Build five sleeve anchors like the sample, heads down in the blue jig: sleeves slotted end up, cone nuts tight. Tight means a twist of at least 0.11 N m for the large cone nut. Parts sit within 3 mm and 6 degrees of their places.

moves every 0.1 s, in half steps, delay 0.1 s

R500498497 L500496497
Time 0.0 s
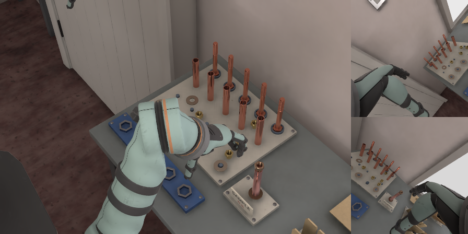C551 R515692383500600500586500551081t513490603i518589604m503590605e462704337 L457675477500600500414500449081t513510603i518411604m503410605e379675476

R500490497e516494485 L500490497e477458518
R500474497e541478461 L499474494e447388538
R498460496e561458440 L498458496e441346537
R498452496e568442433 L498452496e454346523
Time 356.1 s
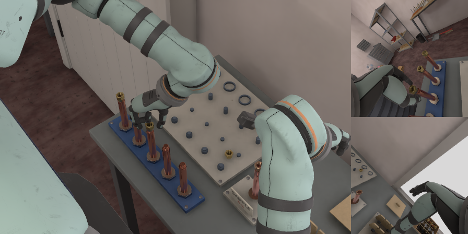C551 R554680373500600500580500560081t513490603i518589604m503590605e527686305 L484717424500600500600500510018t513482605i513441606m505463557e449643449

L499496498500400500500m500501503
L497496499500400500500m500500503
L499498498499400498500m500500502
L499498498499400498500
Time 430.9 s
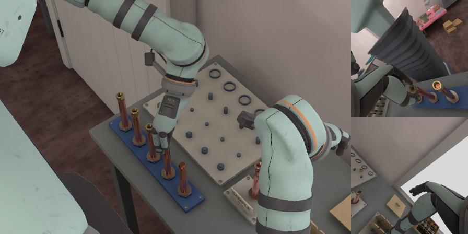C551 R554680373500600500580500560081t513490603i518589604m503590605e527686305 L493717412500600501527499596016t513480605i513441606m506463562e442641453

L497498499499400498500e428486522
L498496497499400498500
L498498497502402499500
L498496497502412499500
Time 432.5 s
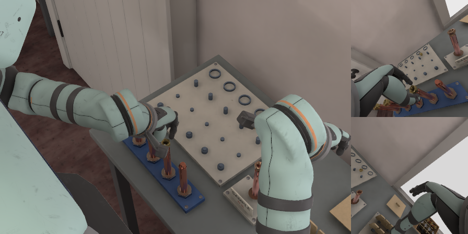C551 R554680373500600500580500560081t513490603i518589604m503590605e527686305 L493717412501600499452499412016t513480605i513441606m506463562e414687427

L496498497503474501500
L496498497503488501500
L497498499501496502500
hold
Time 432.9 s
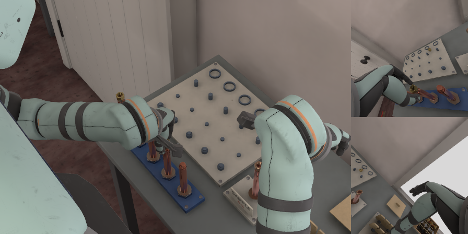C551 R554680372500600500580500560081t513490603i518589604m503590605e527686305 L493717412500600500468500405016t513480605i513441606m506463562e417694414

hold
Lt500499500i500502500
L499498498500502500500t500495500i500507500
hold
L499498498500504500500t500495500i500507500
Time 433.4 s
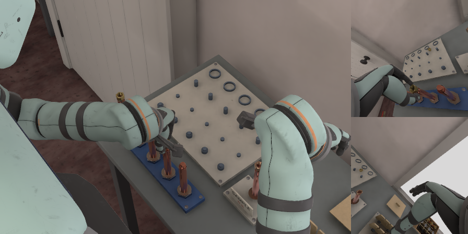C551 R554680372500600500580500560081t513490603i518589604m503590605e527686305 L493717412500600500468500405012t513478605i513444606m506463562e417694414

Lt500496500i501507500
L499496498500502500500t500496500i501507500
L499496498500504500500t500499500i500504499
L499498498500510500500t501494498i501507497m500500499
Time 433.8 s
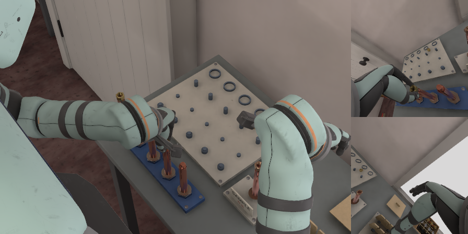C551 R554680373500600500580500560081t513490603i518589604m503590605e527686305 L493717412500600500465500406007t513476605i513449607m506463562e417694415

L497498499500516500500t501490497i502510496m500500497
L497498499500536500500t501488496i502511496e489456575
L499498498500560500500t500488496i502512496m500500497
L500498500500582500500m500500497
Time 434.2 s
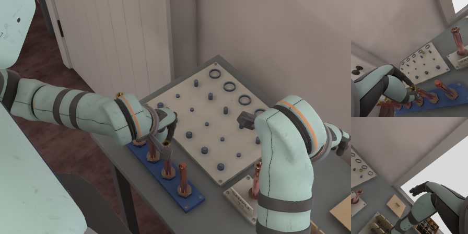C551 R554680372500600500580500560081t513490603i518589604m503590605e527686305 L493717412500600500446500416005t514475604i514450606m506463559e416689424

L498498501498600501500t500489497
L497496499498608501500m500500497
L496496497497612499500e482382574
L498498497497612499500
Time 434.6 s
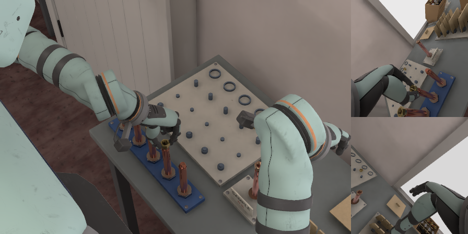C551 R554680373500600500580500560081t513490603i518589604m503590605e527686305 L493717412499600501403499475005t513475604i514450606m506463556e410667447

L499498498498608501500m500500498
L500496500498594501500
L500496500497580499500e567402525
L501498502497574499500m500499498e574414514
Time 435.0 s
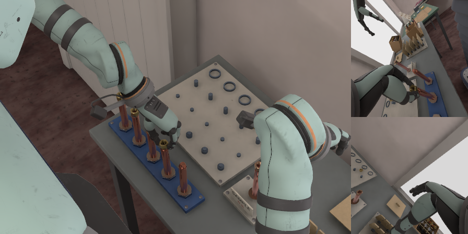C551 R554680373500600500580500560081t513490603i518589604m503590605e527686305 L492718412499600501412499548006t513475604i514450606m506463554e415644457

L502498503500574500500e551468501
L503498501501576502500e527520494
L500498496498582501500
L498496497498596501500
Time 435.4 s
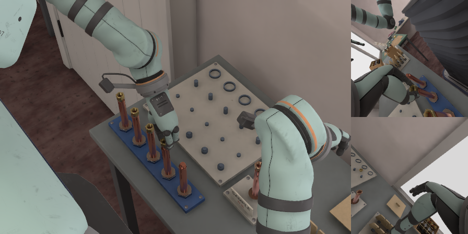C551 R554680372500600500580500560081t513490603i518589604m503590605e527686305 L493718413500600501452499588006t513475604i514450606m506462553e425636458

L498498497500606500500
L501498497500610500500e587510474
L501498497500610500500
L501498497503610501500
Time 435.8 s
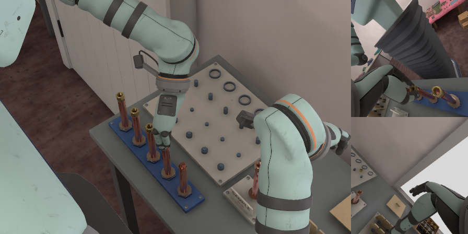C551 R554680373500600500580500560081t513490603i518589604m503590605e527686305 L492718413501600499529500596006t513475604i514450606m506462553e438641454

L500498496503610501500
L499498498503610501500
L499498498503610501500e565492461
L499498498503610501500
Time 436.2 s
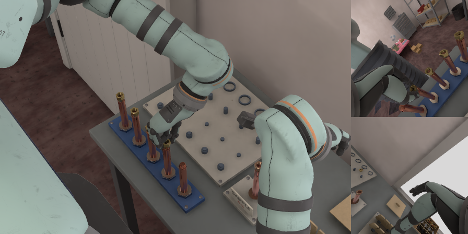C551 R554680372500600500580500560081t513490603i518589604m503590605e527686305 L493718412500600499590500543006t513475604i514450606m506462553e454642447

L498498501503610498500
L500498500503608498500e529494479
L499498498502608499500
L497498499503608501500
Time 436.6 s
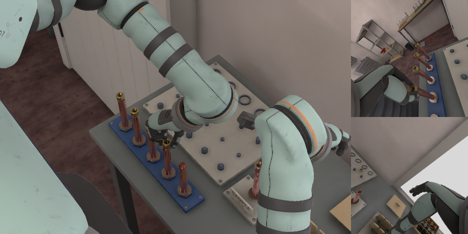C551 R554680372500600500580500560081t513490603i518589604m503590605e527686305 L493718412500600500593500462006t513475604i514450606m506462553e463640441

L499498498502594499500
L499498498500554500500
hold
hold
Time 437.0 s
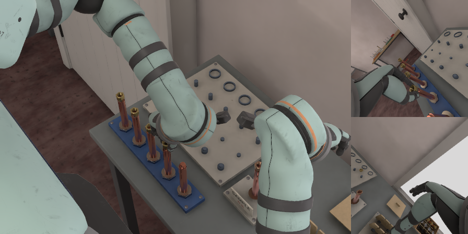C551 R554680372500600500580500560081t513490603i518589604m503590605e527686305 L493718412500600500559500419006t513475604i514450606m506462553e463642441

hold
Lt501492498i501508498
L497498499500494500500t500498500i500502500
L497498499500484500500t500501500i500499500
L499498498502474499500t500502500i500499500
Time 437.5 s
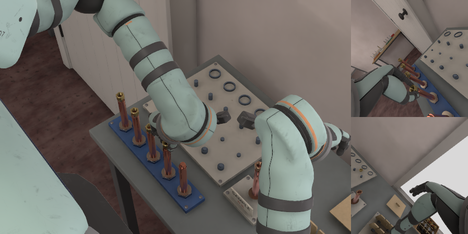C551 R554680372500600500580500560081t513490603i518589604m503590605e527686305 L493718412500600500561500421007t513475604i514449606m506462553e463642441

L499498498500452500500t500502500i500498500
L499498498500430500500t500503500i500498500
L499498498500414500500t500506500i500492499m500500502
L497496499499404498500m500502504
